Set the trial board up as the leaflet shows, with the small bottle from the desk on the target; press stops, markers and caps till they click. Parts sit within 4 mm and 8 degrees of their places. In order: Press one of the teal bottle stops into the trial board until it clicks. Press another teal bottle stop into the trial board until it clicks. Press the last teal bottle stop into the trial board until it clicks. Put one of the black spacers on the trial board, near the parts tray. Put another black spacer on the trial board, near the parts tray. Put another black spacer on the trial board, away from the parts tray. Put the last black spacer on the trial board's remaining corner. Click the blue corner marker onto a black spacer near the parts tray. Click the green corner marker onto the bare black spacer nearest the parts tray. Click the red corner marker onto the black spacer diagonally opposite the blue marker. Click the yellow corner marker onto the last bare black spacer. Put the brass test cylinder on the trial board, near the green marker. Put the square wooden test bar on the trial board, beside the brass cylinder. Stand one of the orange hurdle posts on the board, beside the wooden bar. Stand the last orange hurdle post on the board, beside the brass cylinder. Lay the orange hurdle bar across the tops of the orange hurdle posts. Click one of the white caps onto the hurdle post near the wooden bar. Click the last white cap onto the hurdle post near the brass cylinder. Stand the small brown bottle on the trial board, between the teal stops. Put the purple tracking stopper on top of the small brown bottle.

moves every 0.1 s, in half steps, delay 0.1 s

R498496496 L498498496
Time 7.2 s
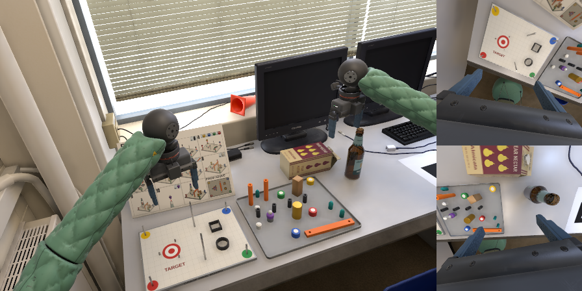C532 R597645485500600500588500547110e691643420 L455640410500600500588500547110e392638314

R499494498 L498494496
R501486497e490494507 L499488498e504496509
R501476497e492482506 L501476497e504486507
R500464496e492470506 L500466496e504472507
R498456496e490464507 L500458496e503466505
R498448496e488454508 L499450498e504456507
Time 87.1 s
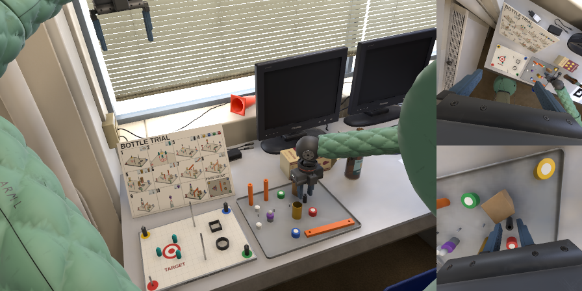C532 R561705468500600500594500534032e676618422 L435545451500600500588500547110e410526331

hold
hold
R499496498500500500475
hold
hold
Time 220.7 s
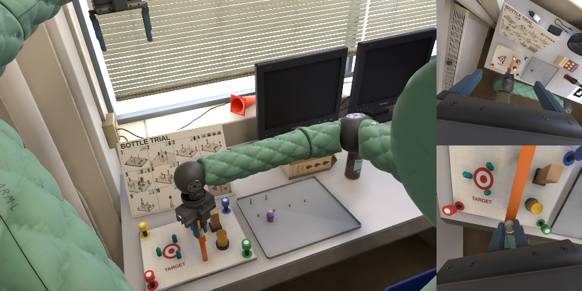C532 R467678407499600501572500569019e589619440 L434545451500600500588500547110e410526331

R502510499
R504508498
hold
hold
R501502497
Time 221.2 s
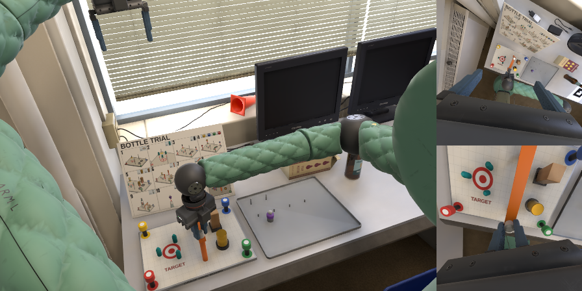C532 R467679407499600501572500569019e589620439 L434545451500600500588500547110e410526331

R501498497499500498515
R501498497500500500514
hold
hold
R504492498
R504478498
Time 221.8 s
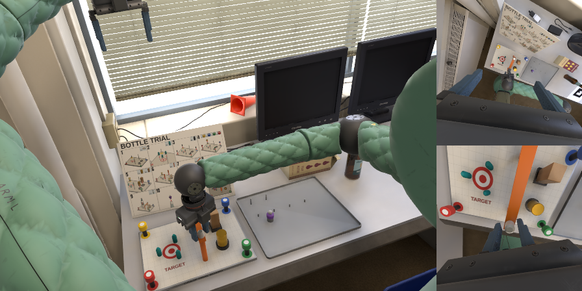C532 R467679407500600501572500569033e589620439 L434545451500600500588500547110e410526331

R505462502
R519444511e513474507
R540434522500502500500e535466512
R566442538500504500500e564470512
R589462552500506500500e589482509
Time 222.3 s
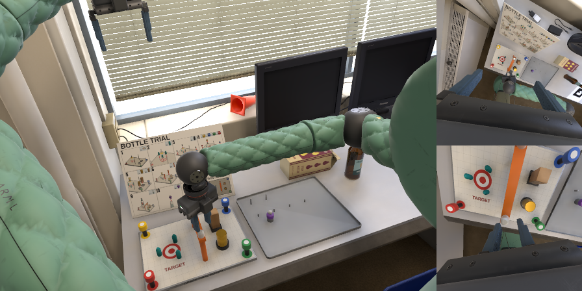C532 R473668411499600501573500569033e598612442 L434545451500600500588500547110e410526331

R599472560500506500500e598488504
R599478560499508498500e601490501
R597482559499508498500e597492496
R598482561500508500500e601490492
R596484557500508500500e595488488
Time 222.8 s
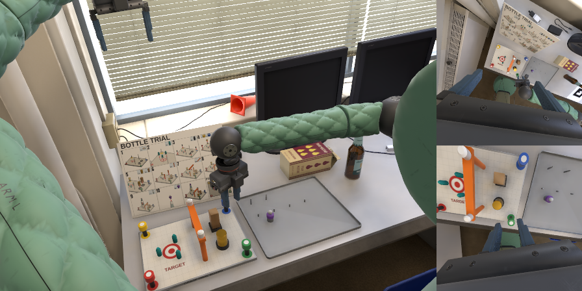C532 R498662426500600500577500564033e626608442 L434545451500600500588500547110e410526331

R598482558500508500503
R598480558500508500500
R596480557499508498505
R596482557499508498500
R594482558502508499500e579488474
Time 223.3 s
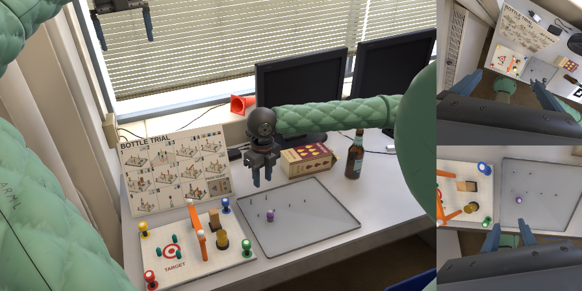C532 R521658441499600500581501559038e647605437 L435545451500600500588500547110e410526331

R597482559502510499500e578480472
R596480557500510500504
R594480558500508500500
R597480559500508500500
R597480559501510497500
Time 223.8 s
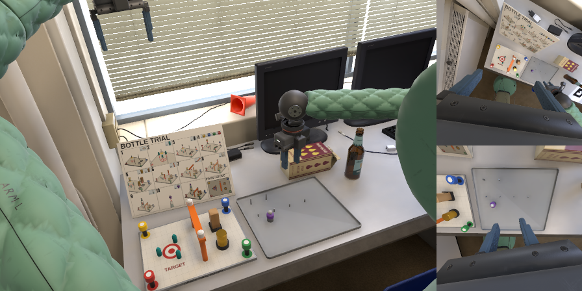C532 R546654456499600500585501552042e670601429 L435545451500600500588500547110e410526331

R597480559501510497500e550488470
R593480556500508500500e546488470
R594482558500508500503e544488471 Le513510521
R596484557502508499500e540490473
R596480557502508499500
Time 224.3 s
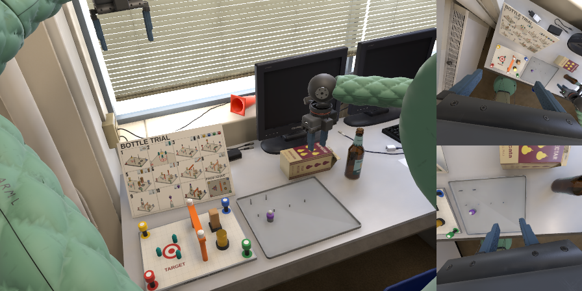C532 R572650473499600500589501545042e687596419 L435545451500600500588500547110e410525331

R597476559500508500500
R595482555500508500500
R597482559502508499500
R596482557502506499500
R596484557502506499500e513492489
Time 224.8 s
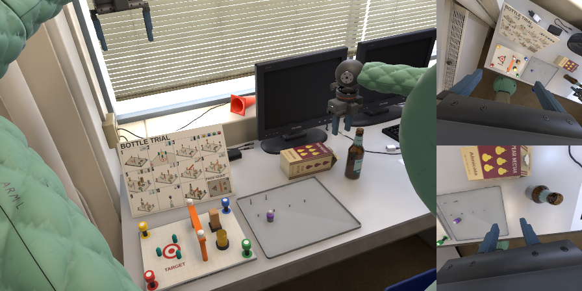C532 R599645490499600500592501538045e699594409 L435545451500600500588500547110e410526331

R590490555500506500500
R577508546500506500500
R553528529
R528530515501502497500
R509520504
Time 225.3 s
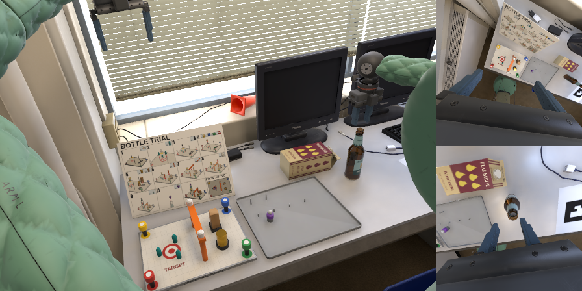C532 R618647501499600500594501534045e703593406 L435545451500600500588500547110e410526331

hold
R498500496
hold
hold
hold
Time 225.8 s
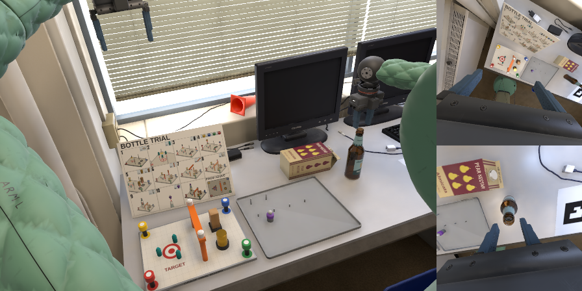C532 R619651502500600500594500534045e703594406 L435545451500600500588500547110e410526331

hold
R496496497
R496496496
hold
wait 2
R499508498
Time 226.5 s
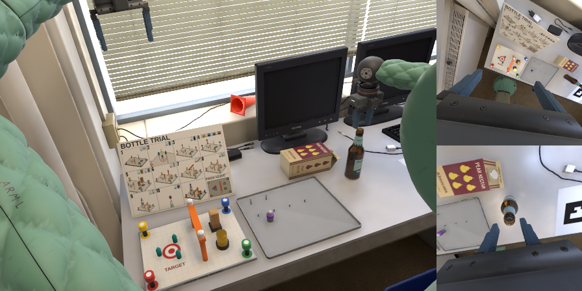C532 R619651502500600500594500534045e703594406 L435545451500600500588500547110e410526331

R499522498
R499534498
R499538498
R499532498
R501518497
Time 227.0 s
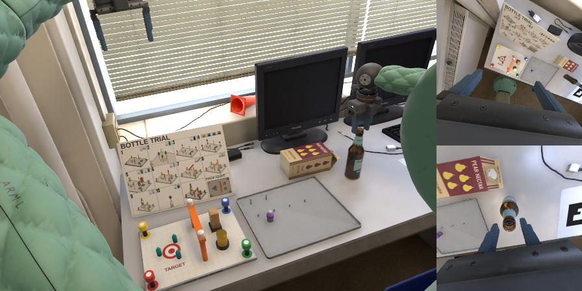C532 R619659503500600500594500534045e702596406 L435545451500600500588500547110e410526331

R501504497
hold
R498496496
R498496496500500500471
hold
hold
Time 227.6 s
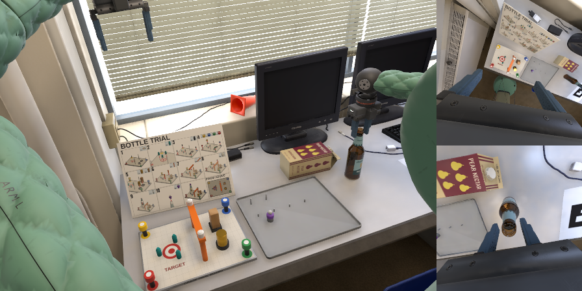C532 R619661503500600500594500534045e702597406 L435545451500600500588500547110e410526331

hold
hold
hold
hold
hold
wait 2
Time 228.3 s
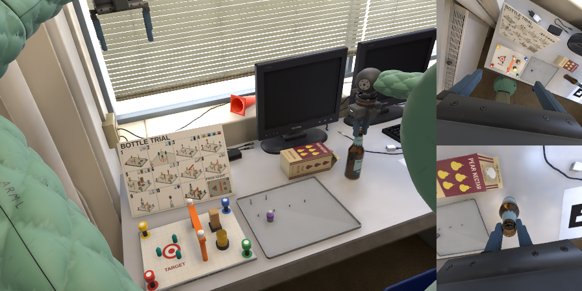C532 R619661503500600500594500534028e702597406 L435545451500600500588500547110e410526331

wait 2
R498478496
R493462495
R472448485e482490518
R448444472
R422450461
R405464454
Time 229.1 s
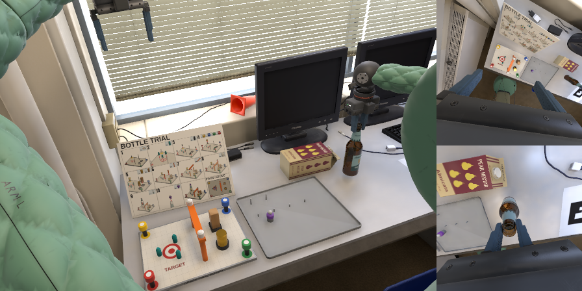C532 R612651499500600500594500534028e700594408 L435545451500600500588500547110e410526331

R400474452
R402476453
R402476451e451502540
R398474448e445500543
R401474449e443504542
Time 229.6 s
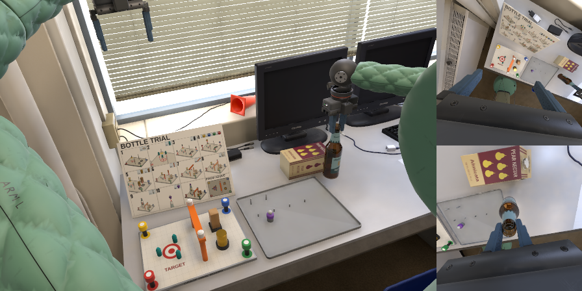C532 R589646488500600500594500534028e692595415 L435545451500600500588500547110e410526331

R401474449e437506545 Le513508522
R396476449e431506546
R400476452e428506545 Le516516523
R402474451e424502545
R401476449e421506544
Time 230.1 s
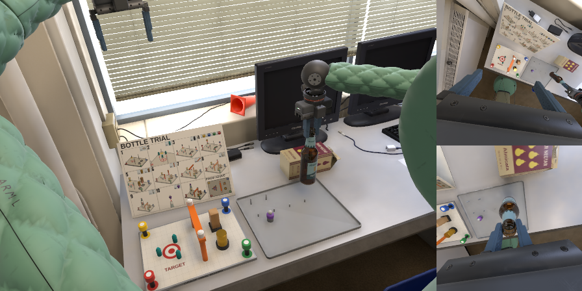C532 R560640475500600500594500534028e675595427 L435545451500600500588500547110e410526331

R400474452e420502542
R402474451e413498541
R401474449
R399472450
R398478448
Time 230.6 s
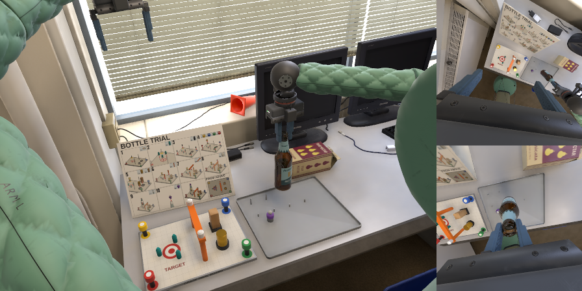C532 R537635464500600500594500534028e659593434 L435545451500600500588500547110e410526331

R402474451501500502500
R401474449e400492528
R402474451
R399474450
R401474449
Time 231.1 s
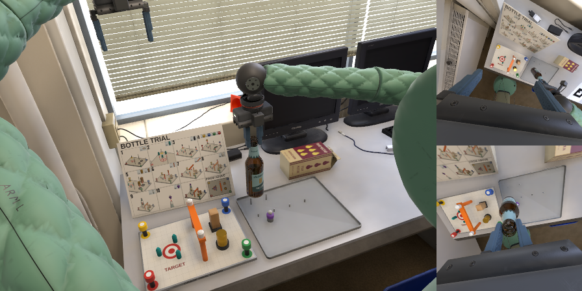C532 R508629450500600500594500534028e631591442 L435545451500600500588500547110e410526331

R401476449
R401476449e393492509
R401476449e388486505
R399476450
R402476451
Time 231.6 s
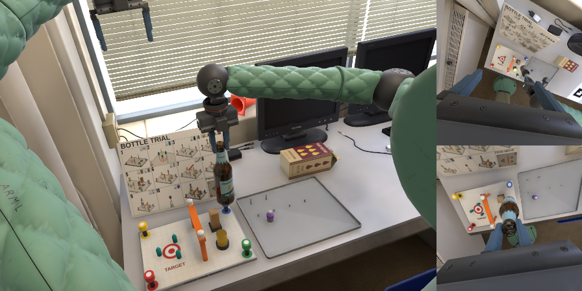C532 R485624439500600500594500534028e609589444 L435545451500600500588500547110e410526331

R403476450
R403474450
R404478452e393490482
R403484450e393490478
R403496450e388498473
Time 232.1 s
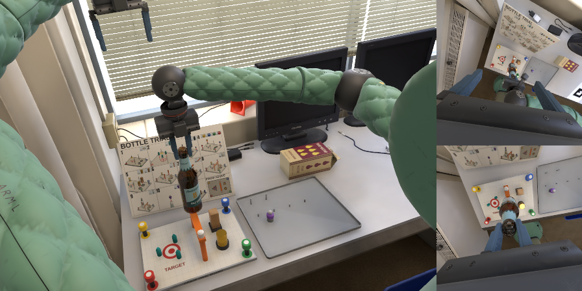C532 R459619427500600500594500534028e582585442 L434545451500600500588500547110e410526331

R416526457e404518474
R434558466e428536478
R462586481e454556485
R483596493e478560491
R500586500
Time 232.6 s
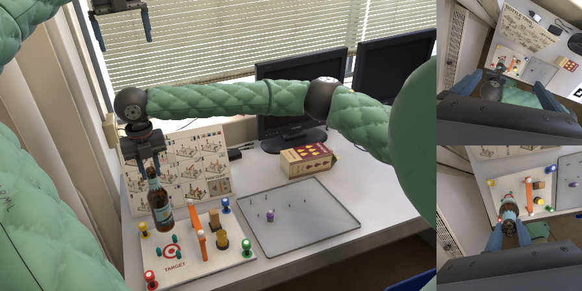C532 R438630417500600500594500534028e563589436 L434545451500600500588500547110e410526331

R504570498
R503544496
R503522496
R504506498
hold
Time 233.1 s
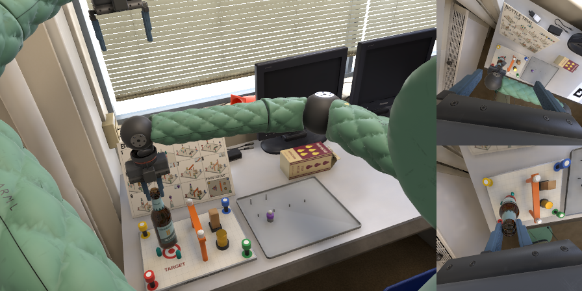C532 R438646417500600500594500534028e563598436 L434545451500600500588500547110e410526331

hold
hold
hold
hold
R504496500
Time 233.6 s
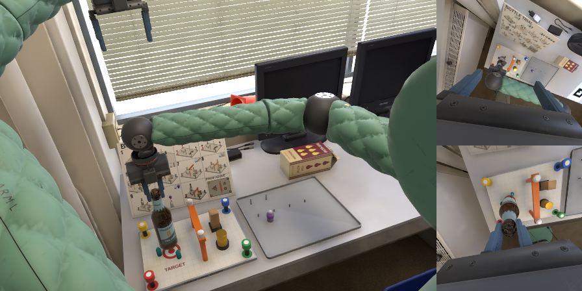C532 R438647417500600500594500534028e563599436 L434545451500600500588500547110e410526331

hold
R506496499
hold
R504494498
hold
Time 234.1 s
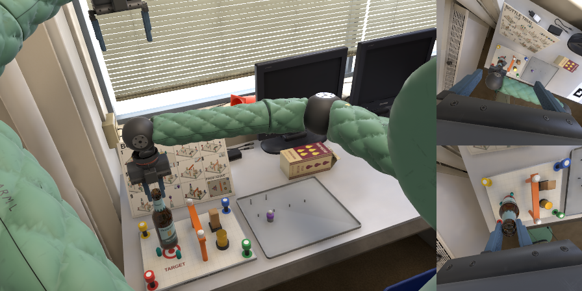C532 R438647417500600500594500534028e563599436 L434545451500600500588500547110e410526331

R502498499
R502502499
R504504498
R504506498
R504508498
R502508499
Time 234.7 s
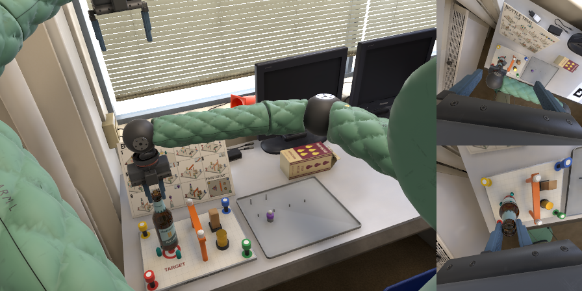C532 R438649417500600500594500534028e563600436 L434545451500600500588500547110e410526331

R502506499
R502506499
R504508498
R504508498
R504508500
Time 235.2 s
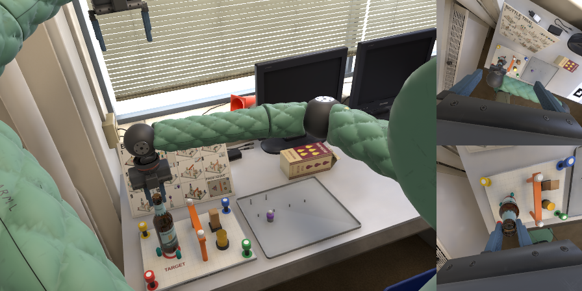C532 R438652417500600500594500534028e563602436 L434545451500600500588500547110e410526331

R503506501
R502506499
R503506496e494506496
R504508498
R502506499
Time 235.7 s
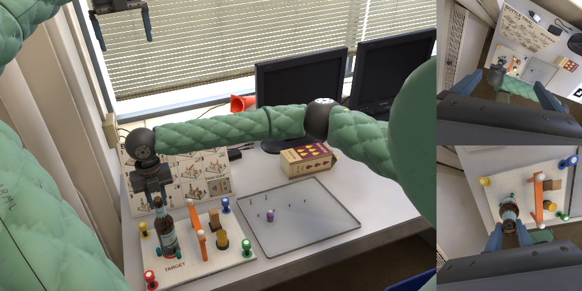C532 R438655417500600500594500534028e563603436 L434545451500600500588500547110e410526331

R502508499
R502506499
R504504498
hold
hold
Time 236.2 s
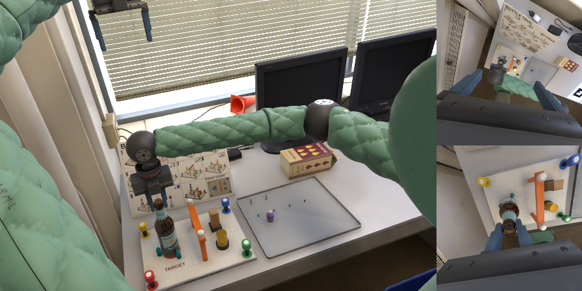C532 R438657417499600500594500534028e563604436 L434545451500600500588500547110e410526331

hold
R502496499
hold
R504496498
hold
R504498498501500502515
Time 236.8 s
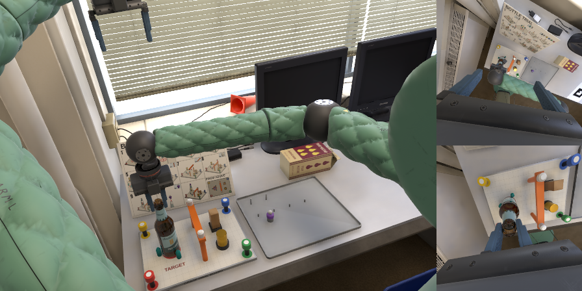C532 R438657417500600500594500534028e563604436 L434545451500600500588500547110e410526331

R504498498500500500514
hold
hold
R502496499
R502486499
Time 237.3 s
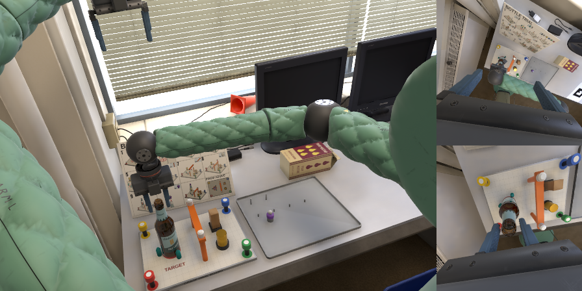C532 R438657417500600500594500534042e564604436 L434545451500600500588500547110e410526331

R502472499
R507450501
R514432502
R537442511
R564466520e551488517
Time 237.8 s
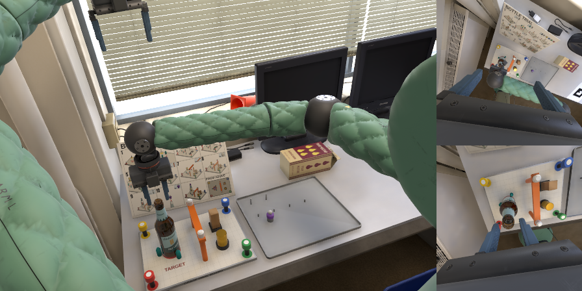C532 R440647417499600500594500534042e566599437 L434545451500600500588500547110e410525331

R589496529e578506521
R597518532e586518520
R598534534e586530515
R599540533e591530512
R598542531e594530509
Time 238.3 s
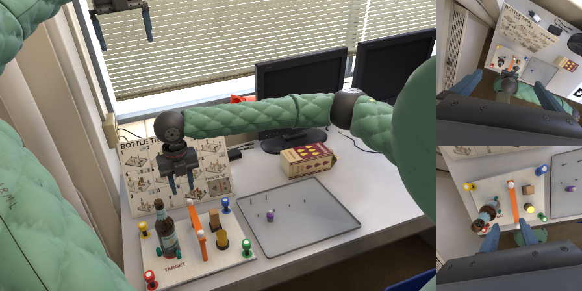C532 R460649425499600501594500534042e585600442 L434545451500600500588500547110e410526331

R596540530e588522505
R597540532
R597540532
R597540532
R596540530
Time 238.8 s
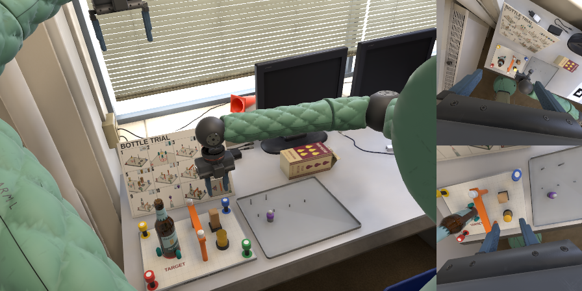C532 R485660433499600500594501534042e611605443 L434545451500600500588500547110e410526331

R594542531e586520488
R592544532e580514487
R594550531e579516483
R588554528
R580564525
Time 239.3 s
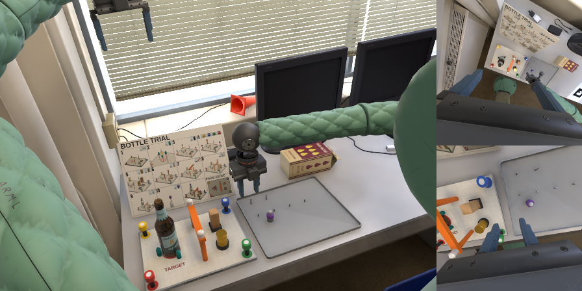C532 R509672442499600500594501534042e636609440 L435545451500600500588500547110e410526331

R567572522
R551572517
R529564508e512524492
R512548501
R502528499
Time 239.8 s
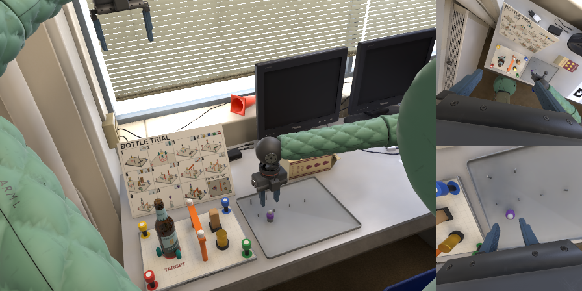C532 R525690448499600500594501534042e650615435 L435545451500600500588500547110e410526331

R499510498
hold
hold
hold
hold
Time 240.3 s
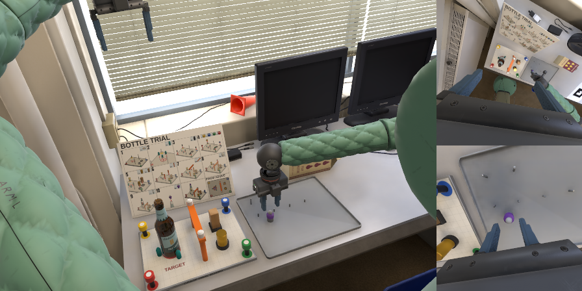C532 R526695448499600500594500534042e650617434 L435545451500600500588500547110e410526331

hold
hold
R496498497
R496498496
hold
hold
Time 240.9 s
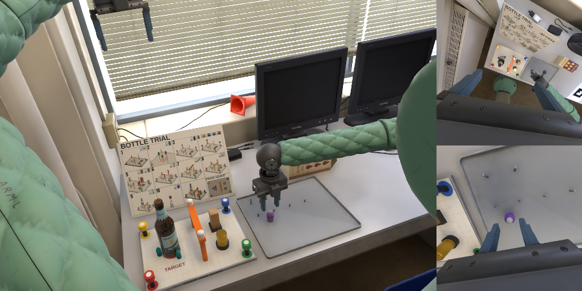C532 R525695448499600500594500534042e649617435 L435545451500600500588500547110e410526331

R499496498
R499498498
R499510498
R501524497
R501536497
R500540496
R500532496
